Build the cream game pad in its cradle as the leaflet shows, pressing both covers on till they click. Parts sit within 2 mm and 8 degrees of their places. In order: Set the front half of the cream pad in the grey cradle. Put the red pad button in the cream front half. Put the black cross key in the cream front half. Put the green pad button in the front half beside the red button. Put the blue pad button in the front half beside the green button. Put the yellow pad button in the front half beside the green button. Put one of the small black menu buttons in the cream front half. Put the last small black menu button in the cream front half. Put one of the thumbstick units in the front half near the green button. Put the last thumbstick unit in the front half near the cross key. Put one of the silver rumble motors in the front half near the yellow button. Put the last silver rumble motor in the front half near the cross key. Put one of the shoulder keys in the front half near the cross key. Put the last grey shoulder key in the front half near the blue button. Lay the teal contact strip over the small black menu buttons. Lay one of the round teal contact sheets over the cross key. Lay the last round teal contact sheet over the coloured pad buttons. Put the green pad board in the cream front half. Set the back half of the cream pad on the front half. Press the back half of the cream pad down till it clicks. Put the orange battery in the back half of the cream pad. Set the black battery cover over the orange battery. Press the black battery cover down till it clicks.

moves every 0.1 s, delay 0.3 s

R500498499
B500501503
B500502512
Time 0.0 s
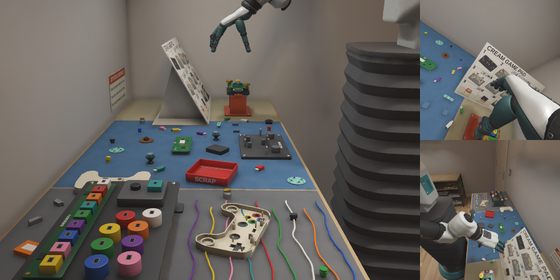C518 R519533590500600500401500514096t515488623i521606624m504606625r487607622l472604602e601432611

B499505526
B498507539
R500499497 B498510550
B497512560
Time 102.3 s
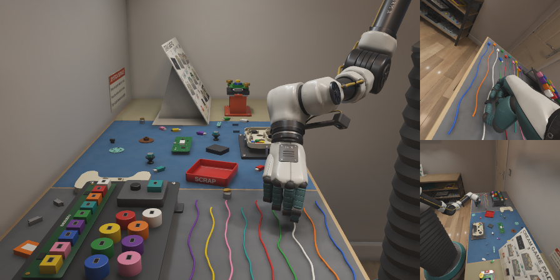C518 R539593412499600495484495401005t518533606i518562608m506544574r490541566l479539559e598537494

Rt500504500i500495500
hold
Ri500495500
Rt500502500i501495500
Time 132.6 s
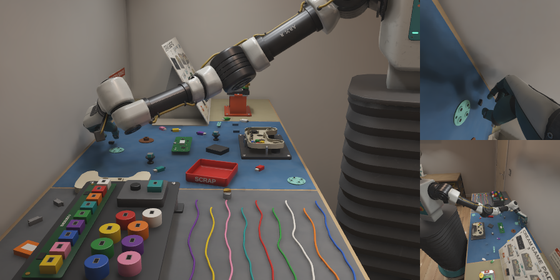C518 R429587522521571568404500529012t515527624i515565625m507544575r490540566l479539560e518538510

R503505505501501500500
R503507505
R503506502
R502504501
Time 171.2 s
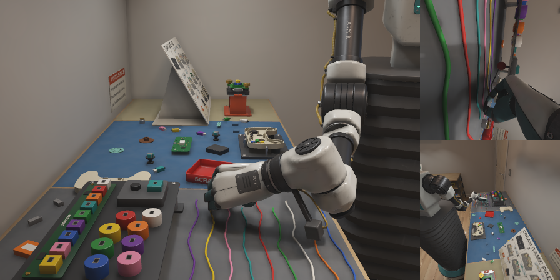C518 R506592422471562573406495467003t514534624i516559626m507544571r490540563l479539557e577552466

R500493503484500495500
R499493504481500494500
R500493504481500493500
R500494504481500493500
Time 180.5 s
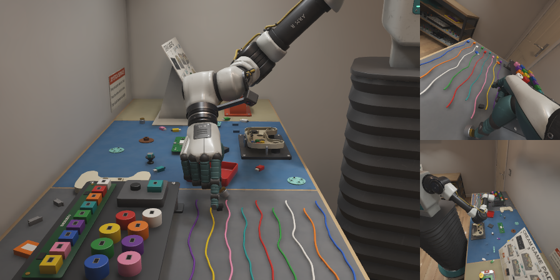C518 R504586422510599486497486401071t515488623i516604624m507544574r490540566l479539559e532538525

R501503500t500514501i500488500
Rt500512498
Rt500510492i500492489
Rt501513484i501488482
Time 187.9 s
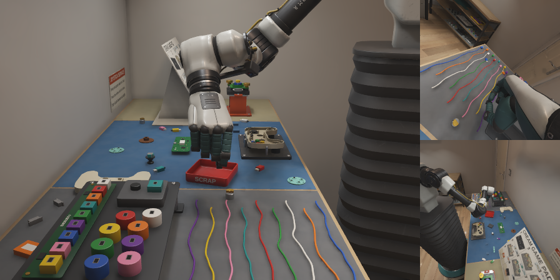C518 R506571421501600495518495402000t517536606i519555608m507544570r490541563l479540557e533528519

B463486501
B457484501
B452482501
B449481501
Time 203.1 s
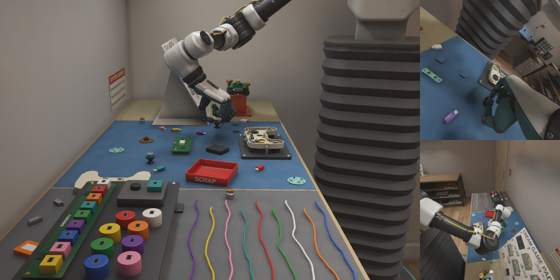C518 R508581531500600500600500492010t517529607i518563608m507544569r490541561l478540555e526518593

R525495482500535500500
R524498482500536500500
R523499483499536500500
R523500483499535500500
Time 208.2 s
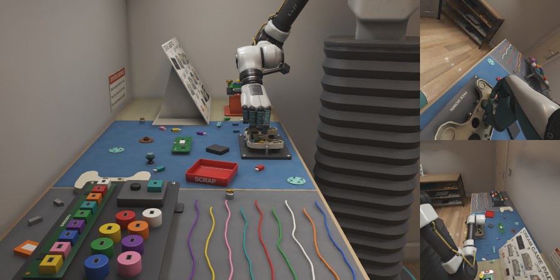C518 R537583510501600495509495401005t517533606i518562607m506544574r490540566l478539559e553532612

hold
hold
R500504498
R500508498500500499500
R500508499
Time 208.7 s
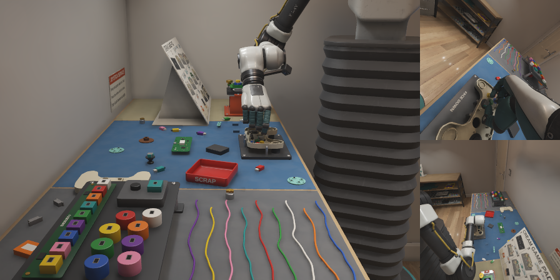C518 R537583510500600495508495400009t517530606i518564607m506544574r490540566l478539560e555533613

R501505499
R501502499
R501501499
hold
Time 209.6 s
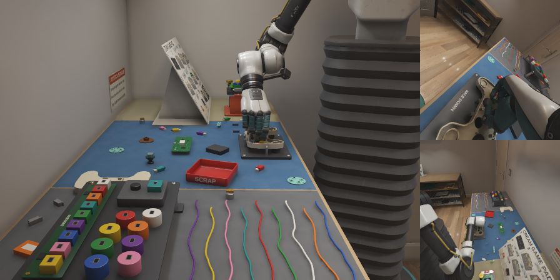C518 R537587510501600495508495400009t517530606i518564607m506544574r490540566l478539560e557534612

Rt500498500i500495500
Rt500500499i500499499m500500499r500500499l501500499
Rm500500498r500500498l501500498
Rt500502499i500499499m500500497r500500497l501500497
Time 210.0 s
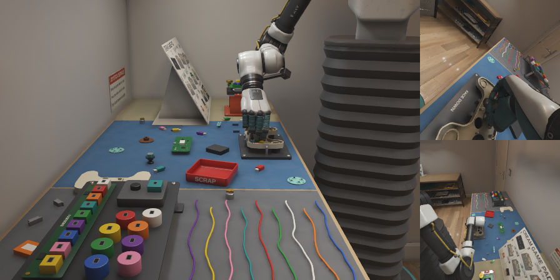C518 R537586510501600495508494400002t517534606i518558608m506544574r490540566l478539560e557534612

R501498499t500502500m500500497r500500497
R501498499500502500500l500501498
R500498499500505500500
R501499499500508500500
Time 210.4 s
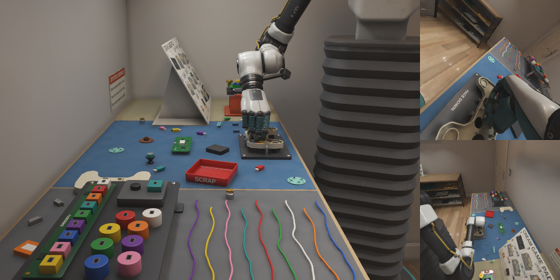C518 R537587510501600495508495400002t517533606i518557607m507544573r490540565l479539558e557534612

R501499499500509501500
R501499499500507501500
hold
R500499499500501500500
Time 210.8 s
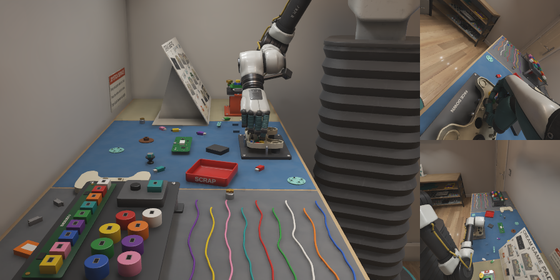C518 R536586510501600495504495400002t517533607i518557608m507544570r490540562l479540556e559535612

R500500499
hold
R501500499
hold
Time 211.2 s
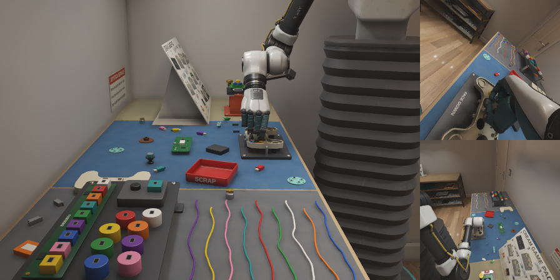C518 R537586510500600495496495400002t517533607i518557608m507544570r490540562l479540556e562536612

hold
Rt500501500i500499500
Rt500500501i500499500
Rt500498500i500502500
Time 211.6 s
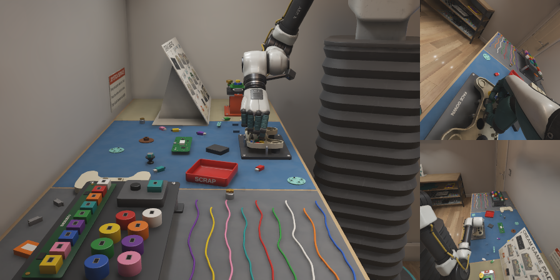C518 R537586510500600494496494400002t517533607i518557608m507544570r490540562l479540556e562536612

Rt500495501i499505500
Rt500495500
Rt500498500
Rt500500499i499504501
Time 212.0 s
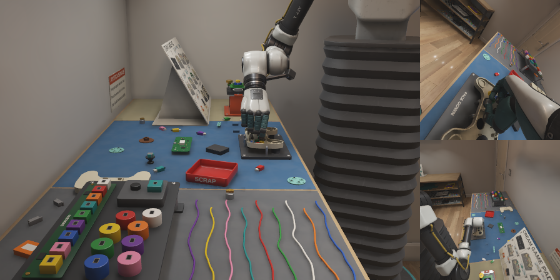C518 R536587510500600495496495400003t517532607i519558607m507544570r490540562l479540556e562536612

hold
Ri499504501
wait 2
R494490495t500493502i498513502m500500502r500500502l500500501
R485482492500502500500t500492502i498515501l500500502
R469480487500510500500t500494500i499510500m500500503r500500502
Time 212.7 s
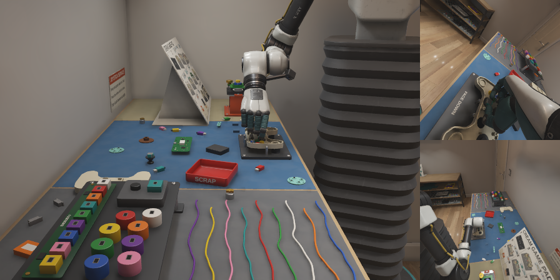C518 R537587510500600495496495400008t517530606i518561607m507544570r490540562l479540556e562536612

R456487485501520499500t500499499i500500499r500500502l500500502
R448493482501529499500i501496500
R448496482500534499500m500500501l500499501
R453498483500535499500i500498500
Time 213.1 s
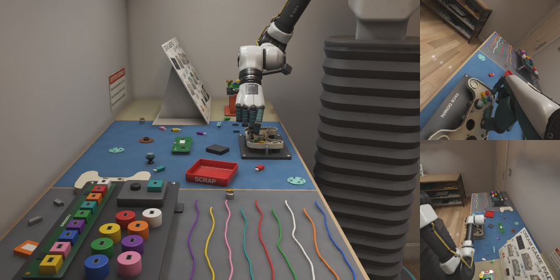C518 R531582508500600494492494401021t517523608i516575608m507543572r490540564l479540558e555534611

R456499485501536500500
R458499485501536500500
R459499485501536500500
R459499485501536499500
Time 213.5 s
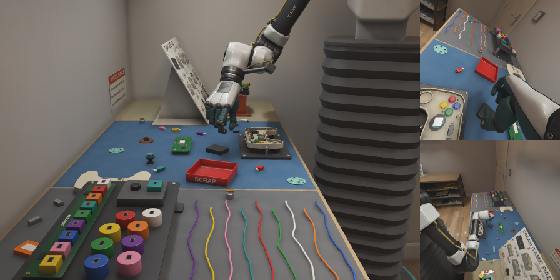C518 R511580502500600495452496412019t517523607i517571608m507543574r490540566l478539559e551537601

R459500485502536499500
R457500485502535499500
R456500484502535500500
R455501485502532500500
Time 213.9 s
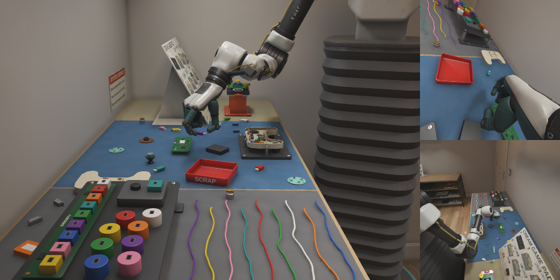C518 R496580497500600496421497439018t517524607i517570608m507543574r490540566l478539559e553542583

R457504485502529500500
R463509487502522500500
R472515489502516500500
R485516494501509500500
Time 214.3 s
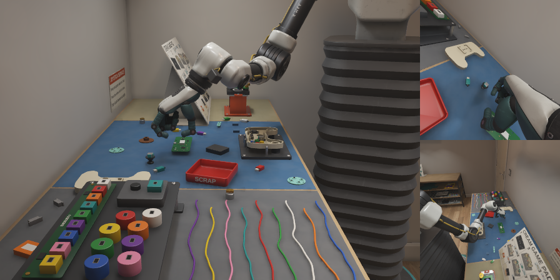C518 R477581491500600498401500486018t517524607i517570608m507543574r490540566l478539559e550539560

R495513498
R501508501
R502504501
hold
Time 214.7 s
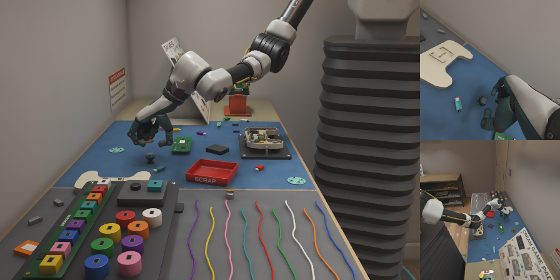C518 R464586487501600500400501510018t517524607i517570608m507543574r490540566l478539559e546531543

hold
hold
R500503497
R499506495500500501500
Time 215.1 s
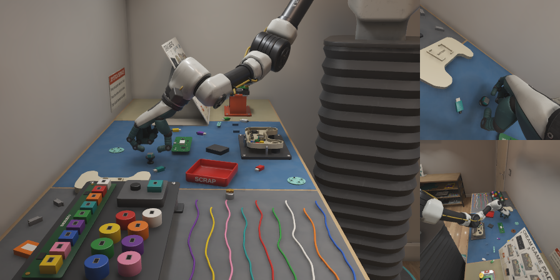C518 R464589487501600500401501510018t517524607i517570608m507543574r490540566l478539559e546530542

R500507495
R501504498
R501502500
R501500501
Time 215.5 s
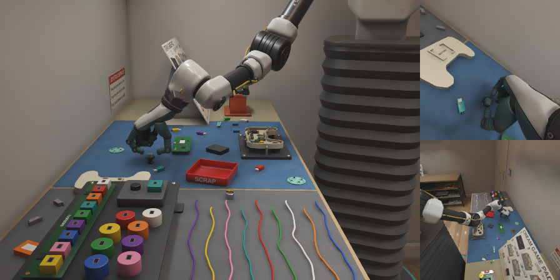C518 R464590486501600500401501510018t517524607i517570608m507543574r490540566l478539559e546529540

hold
hold
R501498501t500504500i500495500
hold
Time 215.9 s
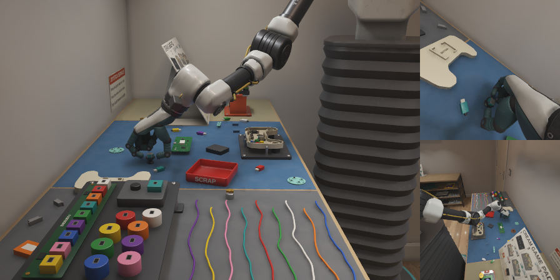C518 R464592485500600500401500510018t517524607i517570608m507543574r490540566l478539559e546528538

Ri501495500
Rt501502500i501495500
Rt501502500i501495500
Rt500502500i500495500
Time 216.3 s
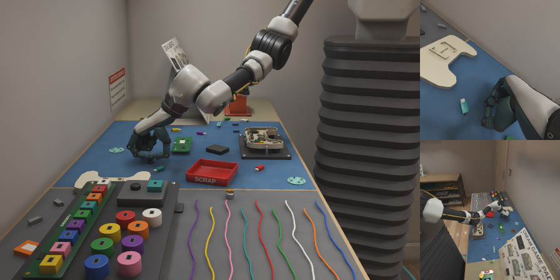C518 R464592485500600500401500510013t517527607i517566608m507543574r490540566l478539559e546528538

Rt500500499i500499499
Rm500500497r500500498l501500498
Rt500503499i500497499r500500497
Rm500500497l501500497
R502496501m500500497r500500497l500501498
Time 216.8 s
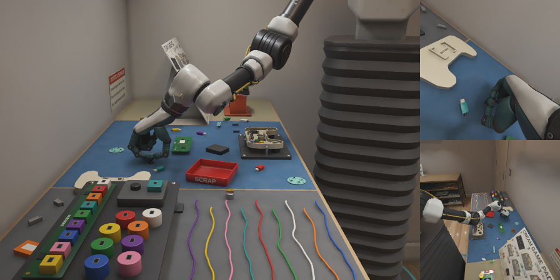C518 R463592485500600500401500510011t517527607i518562608m507543574r490540566l478539559e546528538

R502495501
R501491501m500500498r499501498l500501499
R501488500
R501486501
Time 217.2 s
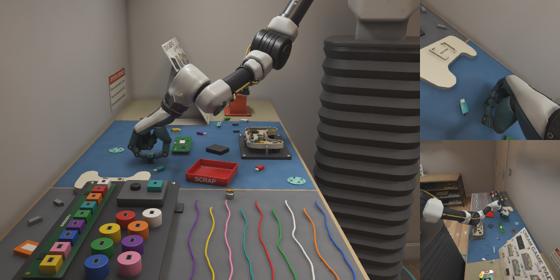C518 R463592485500600500401500510009t517529607i518562608m507544571r490540563l479539557e546528538

R502488501
R501490501
R501493500
R501495500
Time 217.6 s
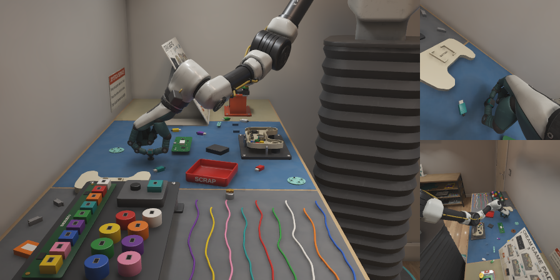C518 R464589485500600500401500510009t518529607i518562608m507544569r490541561l479540555e546529540

hold
hold
hold
hold
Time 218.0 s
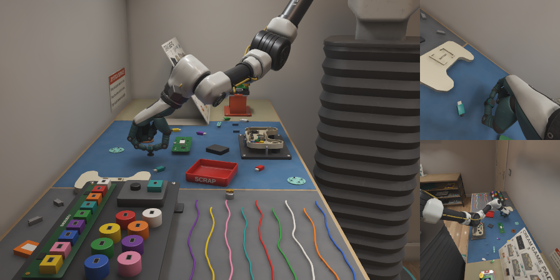C518 R463587485500600500401500510009t518529607i518562608m507544569r490541561l479540555e546529540

hold
R502497502
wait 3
R506488503500496500500
R512480506500491500500
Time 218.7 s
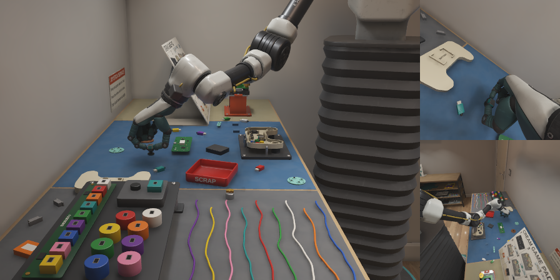C518 R464586485500600500401500510009t518529607i518562608m507544569r490541561l479540555e546530541

R521479512500482500500
R528485515500475500500
R533490517500469500500
R532493515500467500500
R530496514500465500500
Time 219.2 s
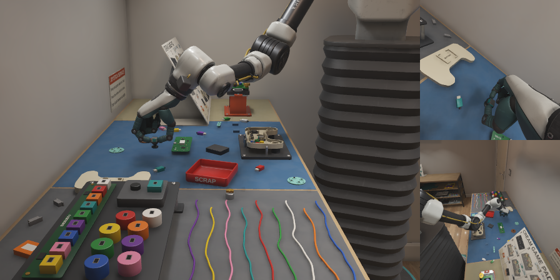C518 R466582487500600500400500503009t518529607i518562608m507544568r490541561l479540555e546534549

R528498513500465499500
R526498512500466499500
R525498512500466499500i501496498
R524498512499465500500
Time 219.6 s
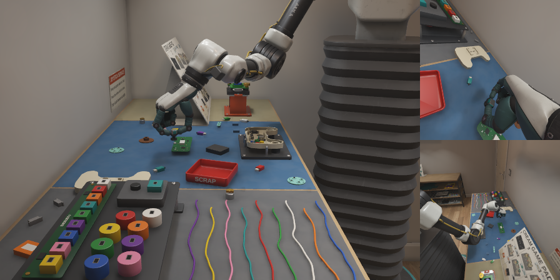C518 R479579493499600500409499457009t518529607i518562608m507544568r490541561l479540555e547539570

R524499511499465499500
R523499511499465499500
R522498510500466499500
R522498510500466500500
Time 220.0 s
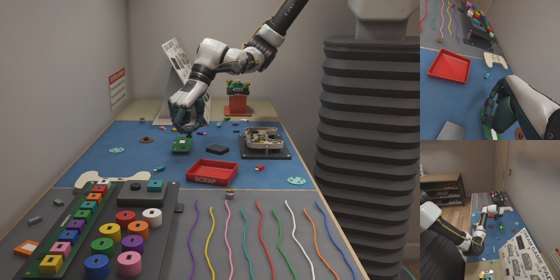C518 R489579498499600500437500422009t518529607i518562608m507544568r490541561l479540555e543535588

R522498510500466499500
R521498510499466499500
R521498510499466499500
R522498510500466500500
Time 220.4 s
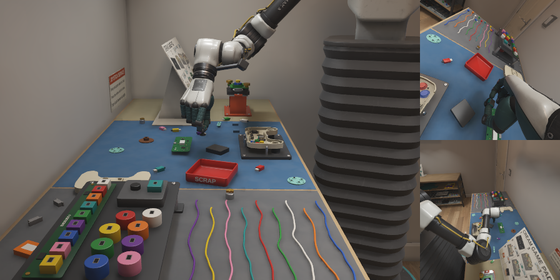C518 R497579502499600500473500404009t518529607i518562608m507544568r490541561l479540555e535526599

R522498510500466500500
R522498511500465499500
R523498511500466499500
R523498511500466499500
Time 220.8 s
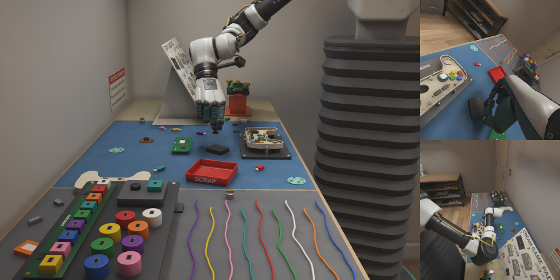C518 R507579507499600500524500403009t518529607i518562608m507544568r490541561l479540555e529517603

R525498511500466500500
R526498512500466500500
R528498513500465500500
R530499514501466499500
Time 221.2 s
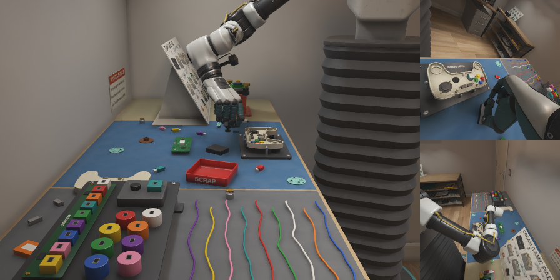C518 R516578511500600499564500424009t518529607i518562608m507544568r490541561l479540555e527516601

R532499515501466499500
R531501514501470500500
R529502513500475500500
R522504510501484500500
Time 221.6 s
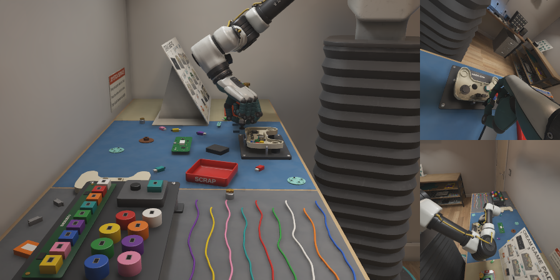C518 R526578516500600499592500460009t518529607i518562608m507544568r490541561l479540555e530522596

R514505507
R506504502
R503503500500500500500
hold
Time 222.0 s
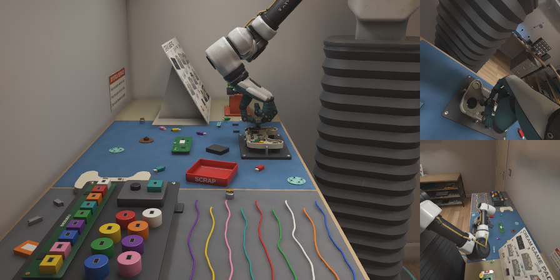C518 R536579521500600499600499492009t518529607i518562608m507544568r490541561l479540555e537529594

hold
hold
hold
hold
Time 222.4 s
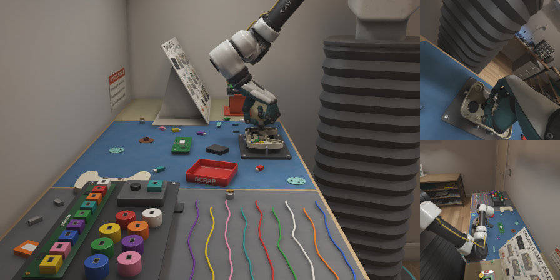C518 R538581522500600500600500495009t518529607i518562608m507544568r490541561l479540555e539531594

R500499499
hold
hold
R501499499
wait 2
R501499499
R500500498500501500500
R500503498
R501505499
R501506500
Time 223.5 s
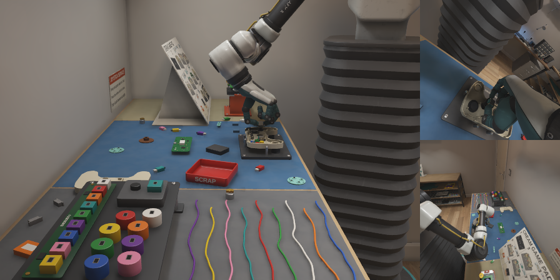C518 R538581522500600500600500495009t518529607i518562608m507544568r490541561l479540555e539531593

R501506500
R501505500
R501503499
R501502499
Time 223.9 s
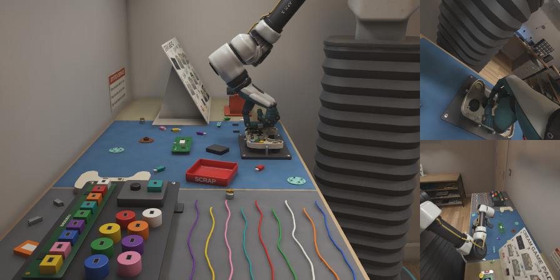C518 R538584521501600500600499494009t518529607i518562608m507544568r490541561l479540555e541532593

R501501499
hold
hold
R501499500t499501499i500497499
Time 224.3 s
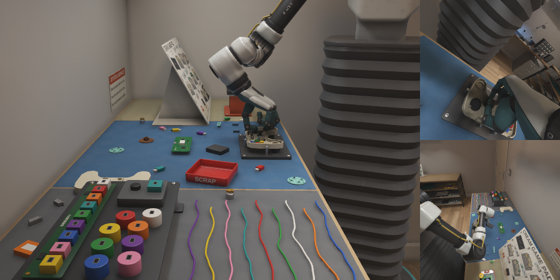C518 R538585521501600500600499494009t518529607i518562608m507544568r490541561l479540555e542534592

Ri500499500
Rt500499500i500501500
Rt500496501i500503500
Rt500495500i500504499
Rt500497500i499505500m500500501r500500501l500500501
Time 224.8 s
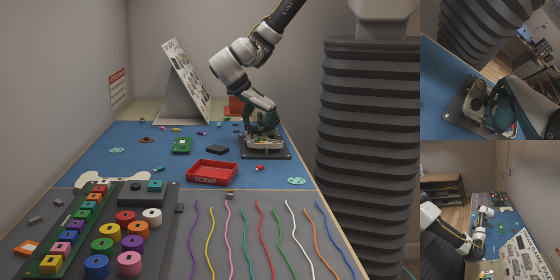C518 R538586521500600500600499494009t517529607i518562609m507544568r490541561l479540555e542534592

Rt500500499m500500503r500500502l500500502
hold
hold
Rm500500502r500500502l500499501
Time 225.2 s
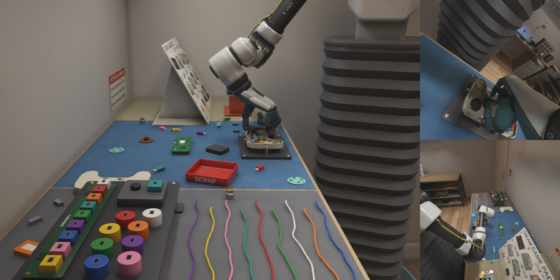C518 R538585521500600500600500494016t517525607i517567608m507544569r490541561l478540556e542534592

Ri500499499l501499502
Rm500500502r500500502
hold
Rr500499501l500500501
R500497499500496500500t500502499i500498499
R500493499500488500500t501510497i502491497m500500499r500500499l500500499
R501491498501483501500t500504499i500497499m500500501r500500501l501500500
R501493497501483501500t501511496i502491496m500500498r500500498l501500498
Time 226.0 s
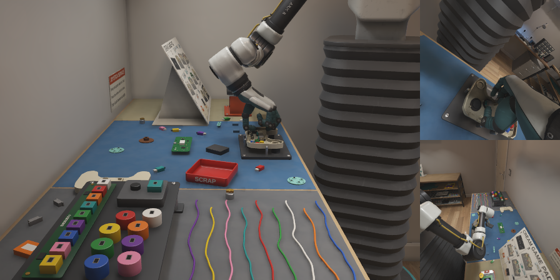C518 R538585521500600500600500494015t517526607i517567607m507543574r490541565l479539559e542534592

R501497497501488500500t500499501i500499501m500500501r500500501l500500501
R500499498500493500500t500506498i501492498m500500498r500501498l500500499
R500500499t500494503i499506504m500500502r500500502l500500501
Rt500495502r500500501
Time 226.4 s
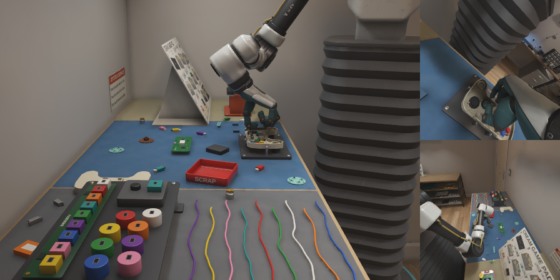C518 R538583521500600500599500512005t518533604i518561605m507543573r490540565l479539559e545537586

Ri499507502
hold
hold
R502503500
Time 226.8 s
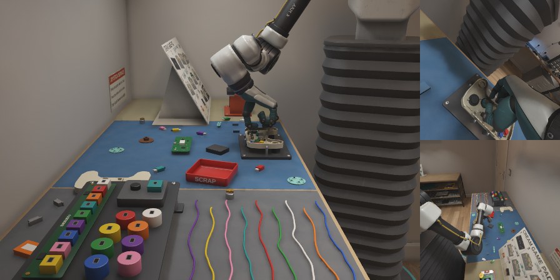C518 R537584520500600500598500518006t518532606i518562608m507543574r490540566l479539559e546538584

R502508500500501500500
R501509501
R500505500
R501502500
